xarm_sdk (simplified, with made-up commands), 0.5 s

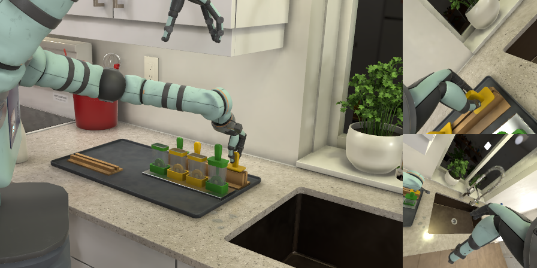R 405 14 463, 0 0 -100, 100 0 0, 81, tips 13 -10 103, 18 89 104, 3 90 105. L 625 340 83, 0 0 -100, -79 -62 0, 6, tips 12 -23 104, 14 -46 106, 5 -37 62. Base. Camera 174 -921 563, 25 92 -29, 97 -26 2
right.set_servo_cartesian([405.1, 14.2, 462.7, -180.0, -0.1, 90.0])
right.set_gripper_position(850)
right.move_thumb(12.6, -10.3, 103.3)
right.move_index(17.8, 89.0, 104.3)
right.move_middle(3.4, 89.6, 105.3)
left.set_servo_cartesian([624.8, 340.2, 82.8, -179.8, 0.1, -51.7])
left.set_gripper_position(62)
left.move_thumb(12.3, -22.7, 104.4)
left.move_index(13.5, -45.7, 105.9)
left.move_middle(5.1, -36.7, 62.1)
base.move(0.0, 0.0, 0.0)

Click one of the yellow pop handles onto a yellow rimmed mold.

right.set_servo_cartesian([405.1, 14.1, 462.7, -179.9, -0.2, 90.0])
left.set_servo_cartesian([624.7, 340.0, 82.5, -179.8, 0.1, -51.7])
left.set_gripper_position(0)
left.move_thumb(13.4, -33.9, 101.3)
left.move_index(15.8, -35.7, 102.0)
left.move_middle(5.1, -36.8, 57.5)
base.move(-0.1, 0.1, 0.0)
